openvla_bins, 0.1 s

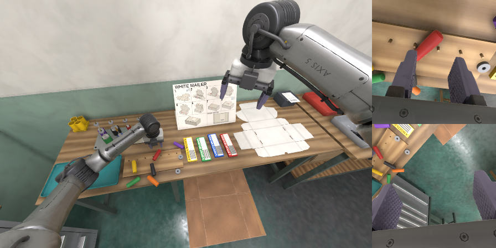R 161 -78 392, 0 65 76, 91 32 -27, 94. L -163 111 740, 0 65 76, 98 -13 11, 43. Camera 740, 0 -65 -76

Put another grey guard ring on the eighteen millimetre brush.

128 128 128 128 128 128 255 148 135 128 128 128 128 117
